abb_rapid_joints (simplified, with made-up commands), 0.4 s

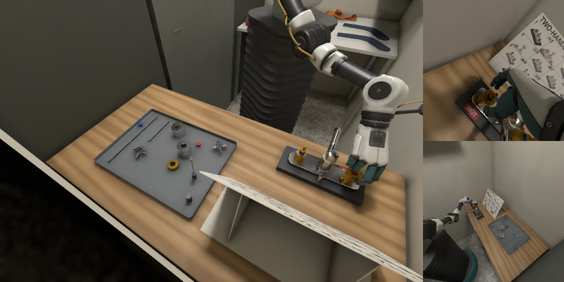R joints 47 -7 43 -30 -63 46, 675 -220 91, 0 0 -100, 82 -57 0, 51, tips 15 14 124, 24 79 125, 6 79 125, -10 41 64, -22 40 58. Torso joints 448. Base. Camera 804 -705 589, -61 20 -76, 36 93 -4
MoveAbsJ [47.3,-6.6,42.9,-30.2,-62.6,46.0], v10, fine, tool0;
g_MoveTo 50.5;
Set_thumb [15.2,13.9,124.2];
Set_index [23.5,79.4,125.4];
Set_middle [6.3,79.4,125.4];
Set_ring [-9.8,41.2,64.4];
Set_little [-21.8,39.5,58.3];
Set_torso [447.8];
Set_base [0.0,0.0,0.0];

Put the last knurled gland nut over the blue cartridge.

MoveAbsJ [46.0,-5.2,58.4,-28.0,-76.1,41.6], v200, fine, tool0;
g_MoveTo 50.8;
Set_thumb [15.4,13.8,124.1];
Set_index [23.5,79.3,125.4];
Set_middle [6.2,79.2,125.4];
Set_ring [-9.8,40.2,65.4];
Set_little [-20.8,39.6,59.1];
Set_base [0.0,0.1,0.0];
